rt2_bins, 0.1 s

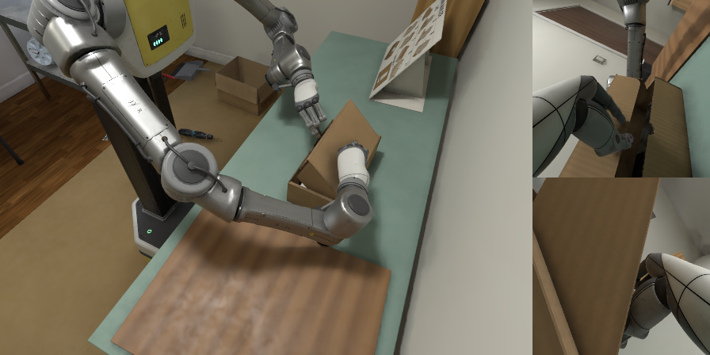R 686 -6 903, 19 76 -62, -50 62 61, 60, tips 10 -1 135, 15 102 137, 7 48 72, -11 45 64. L 556 32 924, 63 -27 -73, -21 84 -50, 9, tips 16 -32 134, 16 -69 135, 7 -47 80, -11 -43 71. Base. Camera 726 -633 1525, -29 58 -76, 90 44 0

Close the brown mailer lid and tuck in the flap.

0 128 128 128 128 127 129 96 128 128 128 128 128 128 128 128 129 128 128 128 128 128 128 138 130 137 233 128 131 129 128 125 129 128 127 129 128 128 129 128 128 128
